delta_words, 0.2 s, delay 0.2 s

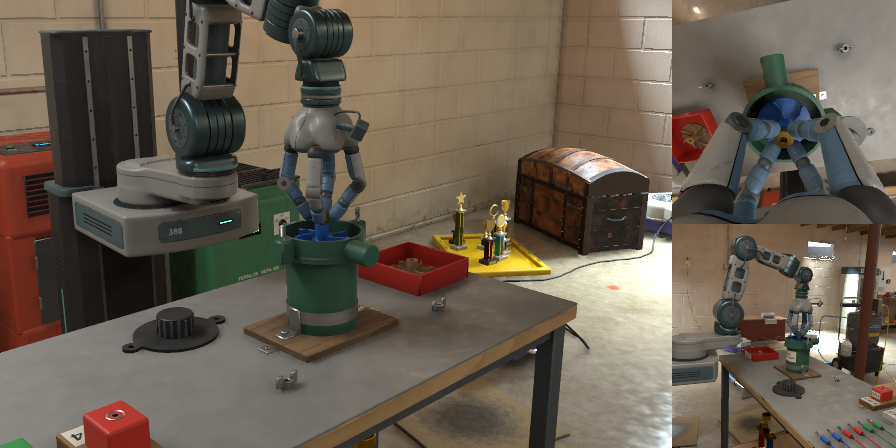R -21 290 1126, 0 100 0, -98 0 18, 20, tips 0 -20 156, 19 0 156, 0 19 156, -20 0 156. Base. Camera 486, 0 27 96, 100 0 0

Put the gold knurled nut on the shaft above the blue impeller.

R down 1 ccw 46 open 6t500497500i503500500m500503500r497500500 B500500500
